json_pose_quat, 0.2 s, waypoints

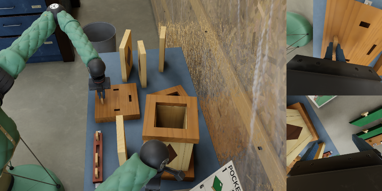R 870 -172 262, 0 0 -100, 0 -100 0, 110. L 532 390 83, 0 0 -100, 97 23 0, 11. Camera 901 -590 1175, -10 67 -73, 99 12 -2
{"right": {"position": [0.870, -0.172, 0.262], "rotation": [0.001, 1.000, 0.000, -0.001], "gripper": 0.110}, "left": {"position": [0.532, 0.390, 0.083], "rotation": [0.003, -0.622, -0.783, -0.001], "gripper": 0.011}}

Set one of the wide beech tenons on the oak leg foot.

{"right": {"rotation": [0.000, 1.000, 0.000, 0.000]}, "left": {"position": [0.531, 0.389, 0.065], "rotation": [0.003, -0.622, -0.783, 0.000], "gripper": 0.000}}
